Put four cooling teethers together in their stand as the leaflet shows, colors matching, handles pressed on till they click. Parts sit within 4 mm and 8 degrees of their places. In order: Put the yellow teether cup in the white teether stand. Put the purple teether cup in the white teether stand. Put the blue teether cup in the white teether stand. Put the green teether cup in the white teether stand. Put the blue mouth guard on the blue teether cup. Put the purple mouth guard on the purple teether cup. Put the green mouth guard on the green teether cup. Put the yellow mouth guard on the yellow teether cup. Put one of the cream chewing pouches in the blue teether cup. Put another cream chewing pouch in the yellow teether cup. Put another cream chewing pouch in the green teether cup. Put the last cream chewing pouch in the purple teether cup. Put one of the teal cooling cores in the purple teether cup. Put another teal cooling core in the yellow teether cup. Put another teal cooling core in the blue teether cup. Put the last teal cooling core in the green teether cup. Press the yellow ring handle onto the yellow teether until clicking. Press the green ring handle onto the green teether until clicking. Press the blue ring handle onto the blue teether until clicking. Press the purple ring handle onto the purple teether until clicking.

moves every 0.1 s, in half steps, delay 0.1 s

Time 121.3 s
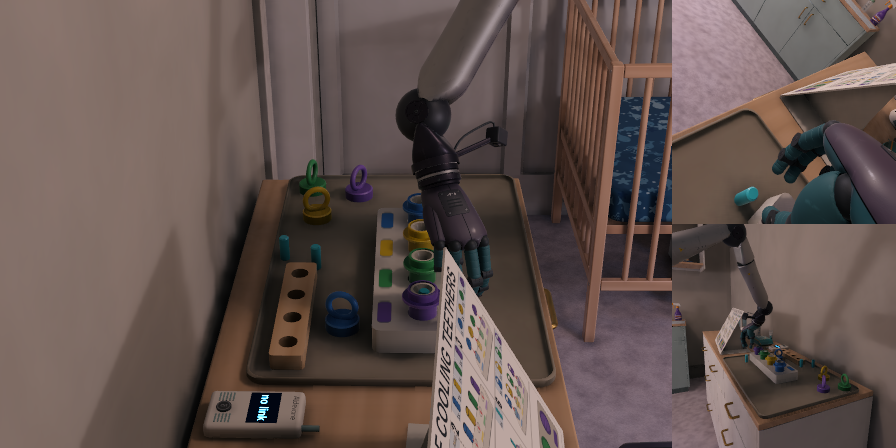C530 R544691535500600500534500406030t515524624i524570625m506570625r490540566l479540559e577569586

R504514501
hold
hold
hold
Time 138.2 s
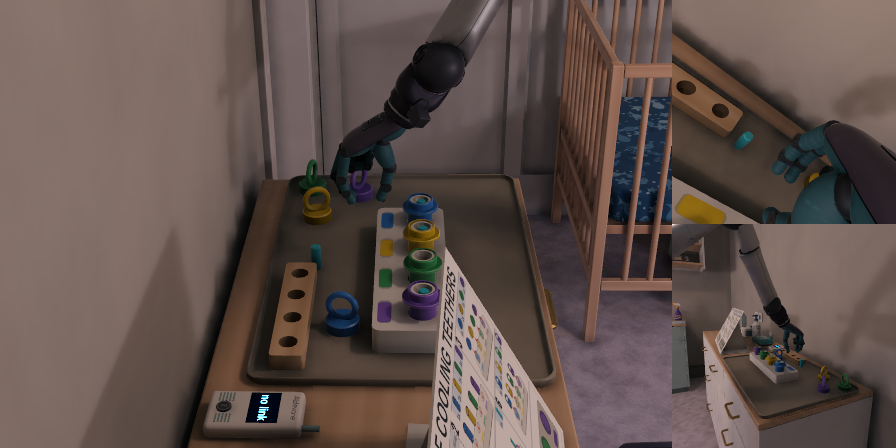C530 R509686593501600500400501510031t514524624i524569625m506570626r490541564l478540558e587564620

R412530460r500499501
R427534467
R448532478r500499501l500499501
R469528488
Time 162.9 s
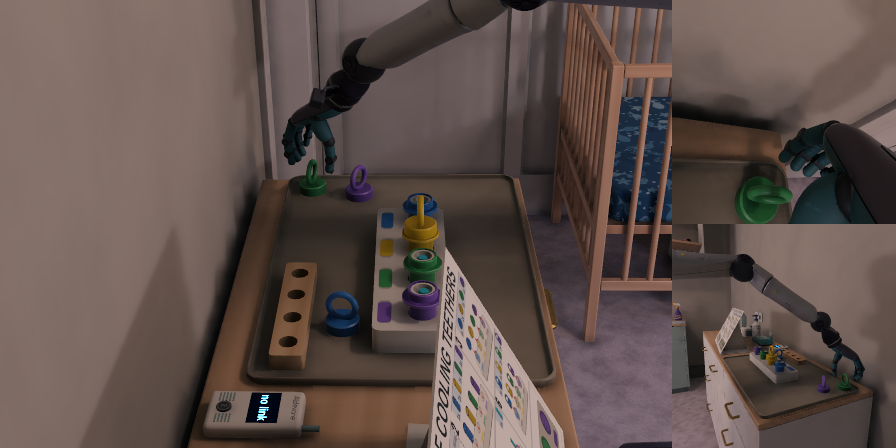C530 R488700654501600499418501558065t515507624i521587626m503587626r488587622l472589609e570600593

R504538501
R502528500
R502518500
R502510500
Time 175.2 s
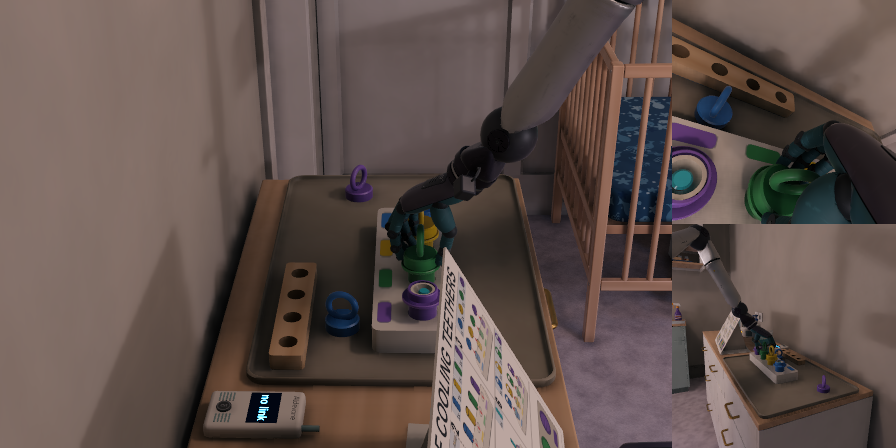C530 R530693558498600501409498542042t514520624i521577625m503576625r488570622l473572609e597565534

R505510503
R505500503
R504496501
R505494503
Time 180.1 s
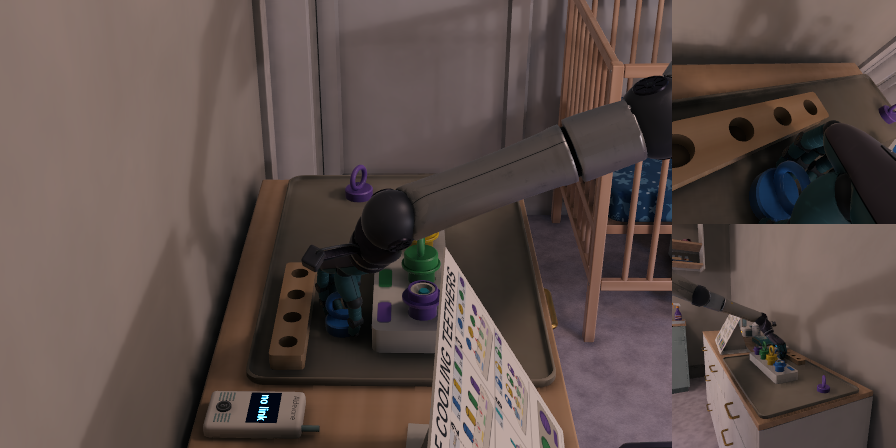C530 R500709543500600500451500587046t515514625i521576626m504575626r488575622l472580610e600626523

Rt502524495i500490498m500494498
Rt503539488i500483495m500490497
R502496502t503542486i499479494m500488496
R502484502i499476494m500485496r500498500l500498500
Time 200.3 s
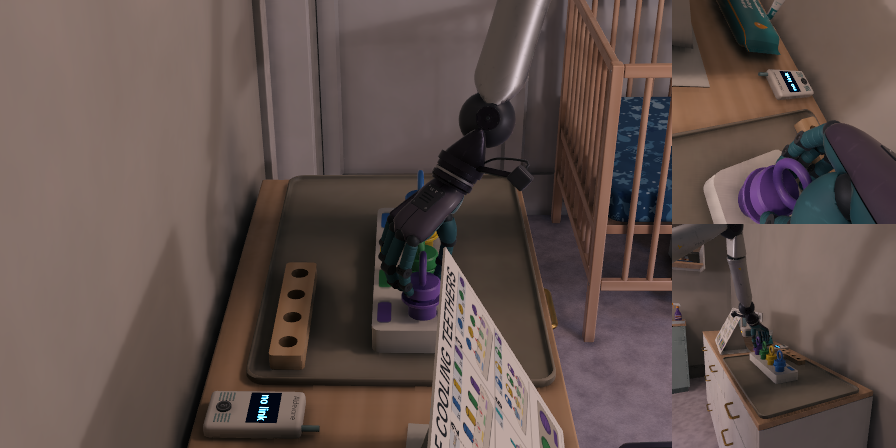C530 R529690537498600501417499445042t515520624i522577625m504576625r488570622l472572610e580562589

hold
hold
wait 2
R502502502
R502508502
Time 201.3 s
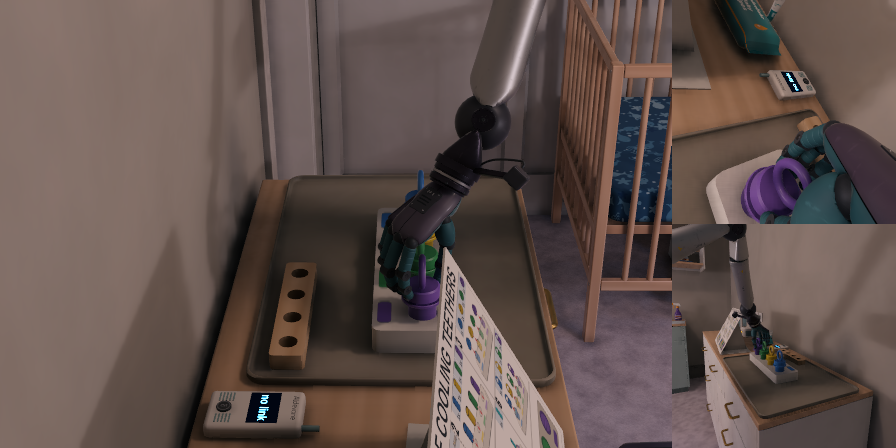C530 R529692537500600498417499445042t515520624i522577625m504576625r488570622l472572610e579565592

R502516502t505538487i498474493m501486496
R504520501
R504524501
R505526503t504539486i500476494m500488497
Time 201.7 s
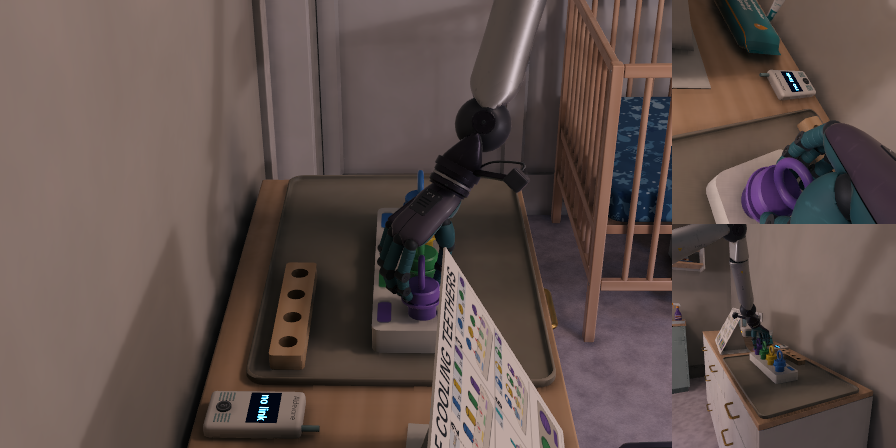C530 R529692536499600498417498445042t515519624i521577625m504575625r488570622l472572610e578566592

R505524503
hold
hold
hold
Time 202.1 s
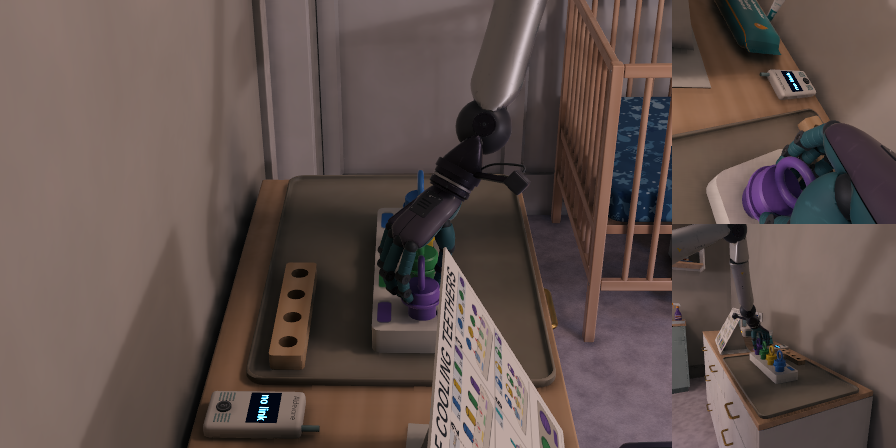C530 R529693537498600498417498445041t516519624i522576625m503575624r488570622l472572610e578567593

R505510503
R505500503
R504496501
R504492501
hold
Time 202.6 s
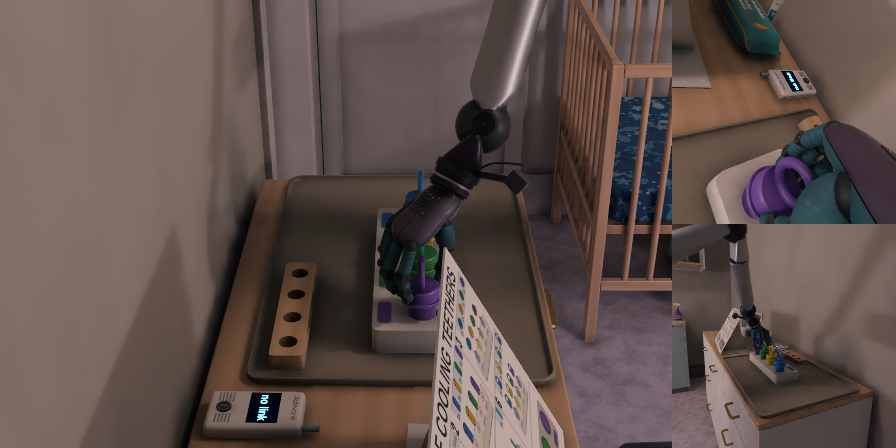C530 R529692537499600498417498445041t516519624i522576625m503575625r488570622l472572610e578566592

Rt502530491i499482496m501491498
R502496502t501510498i499494499m500497499
R502494502t500499500i500501500m500501500r500501500l500501500
Rt500497500i500503500m500503500r500504500l500504500
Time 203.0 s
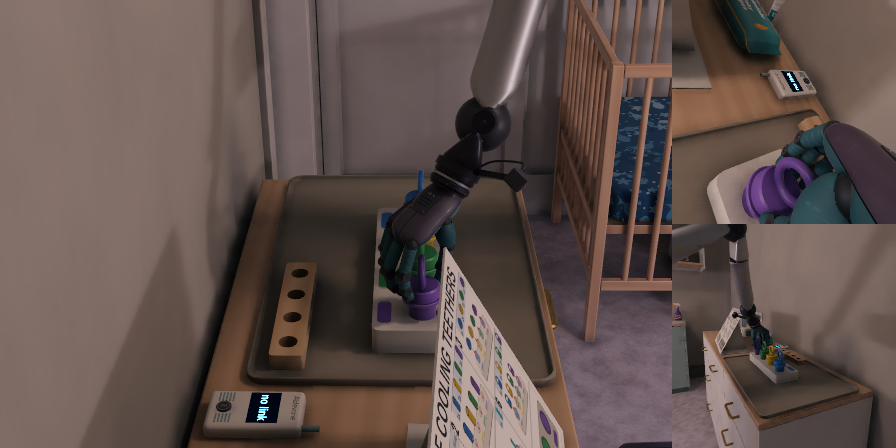C530 R529692536500600498417499445042t516519624i522577625m503576625r488570622l472572610e579565592

R502494502t500499500i500501500m500501500r500502500l500502500
R502486502t500498500i500502500m500502500r500503500l500503500
R500470502t500489500i500509500m500509500r500513500l500513500
R500450502t500488500i500511500m501512500r500514500l501514500
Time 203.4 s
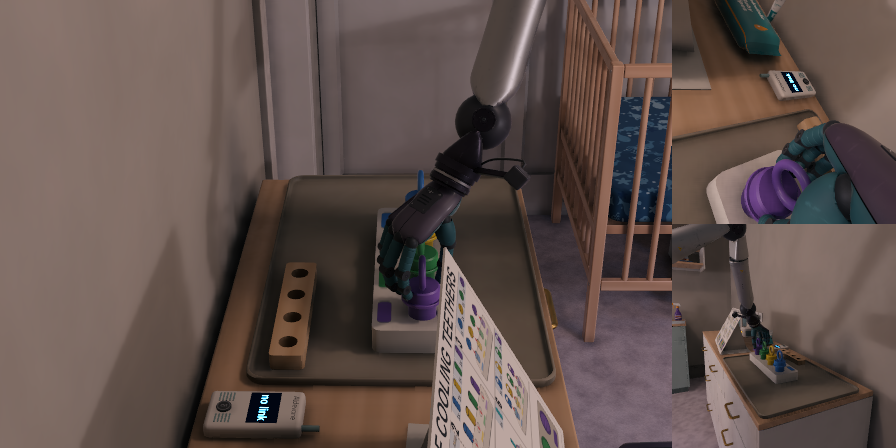C530 R529691536500600498417499445047t516516624i522580625m503578625r488573622l472574610e579564592

R503430503t500491500i499506500m501507500r500513500
R513412505l501504499
R525402511t499500500
R549410518
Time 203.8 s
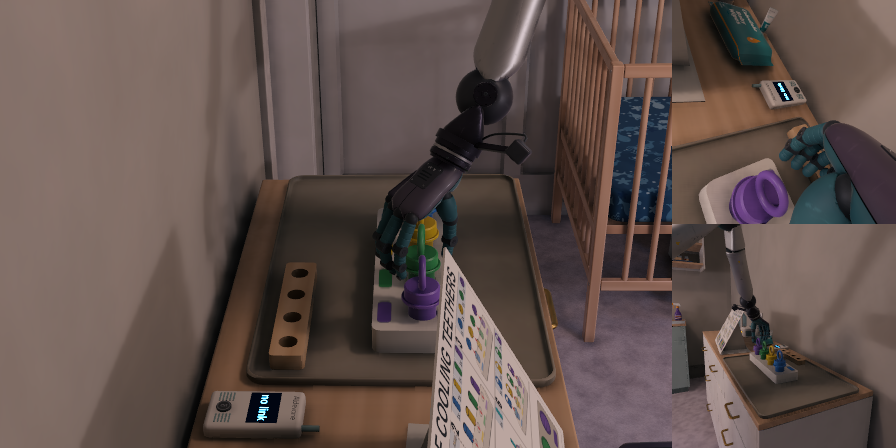C530 R529680537499600498417499445068t516505624i521588625m504588625r488588622l473589609e585555590

R571426526
R580450530
R576468529
R558490522
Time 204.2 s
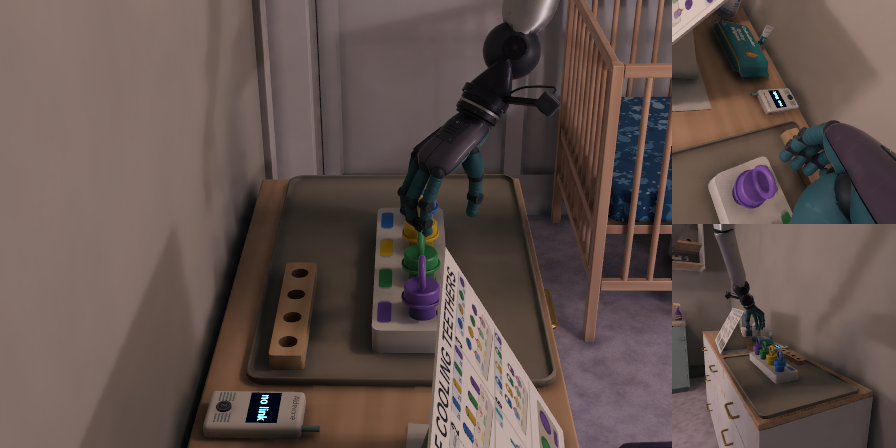C530 R540666540499600498417498445067t515506624i521588625m504587625r488588622l473588610e596541593

R540502514
R522506508
hold
hold
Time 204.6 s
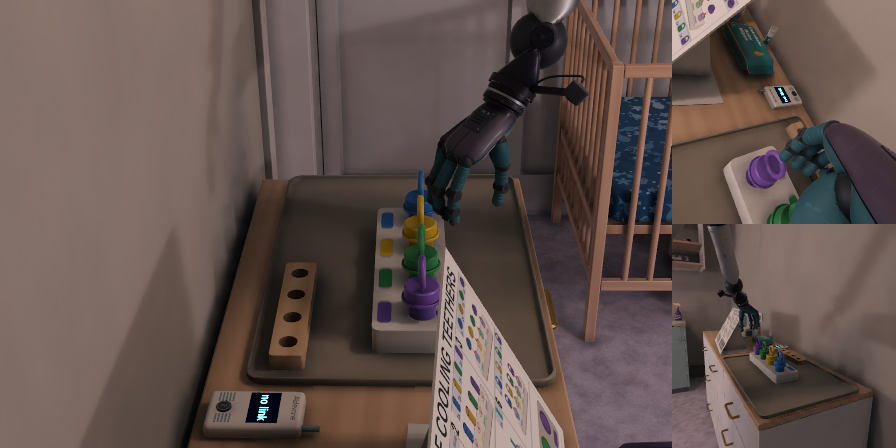C530 R547665543499600498416498445067t515506624i521588625m504587625r488588622l473588610e599539597

hold
hold
hold
R502498502
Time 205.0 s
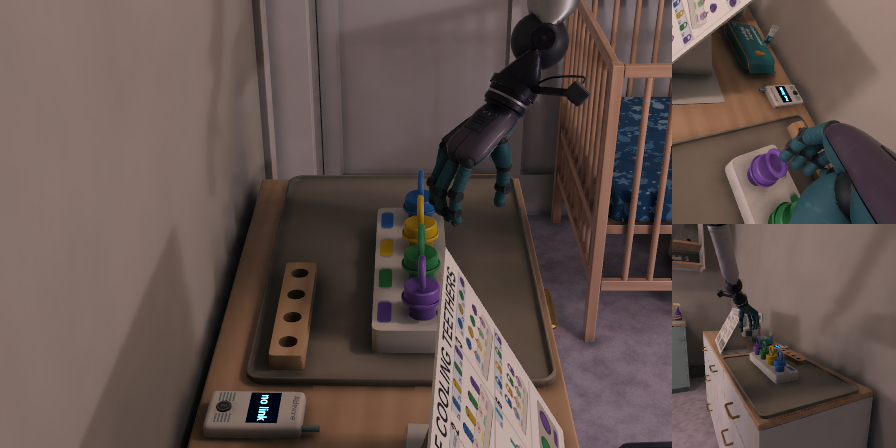C530 R548666543500600498417499445067t515506624i521588625m504587625r488588622l473588610e599539597

hold
hold
hold
hold
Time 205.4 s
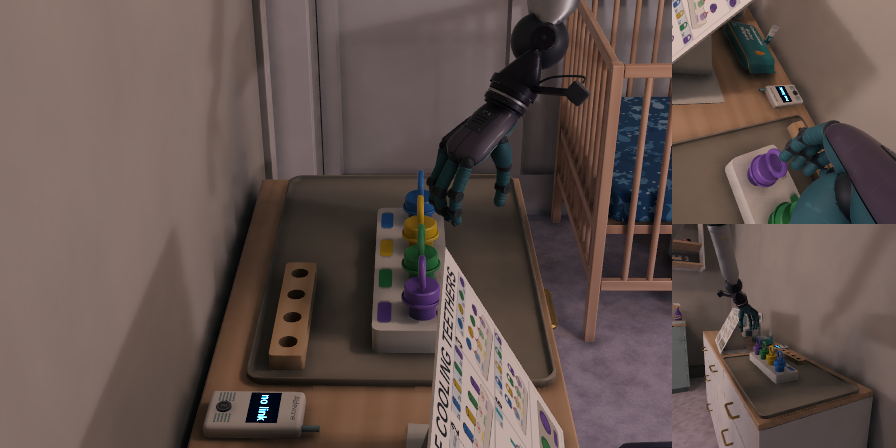C530 R548666543500600498417499445067t515506624i521588625m504587625r488588622l473588610e599539597

done
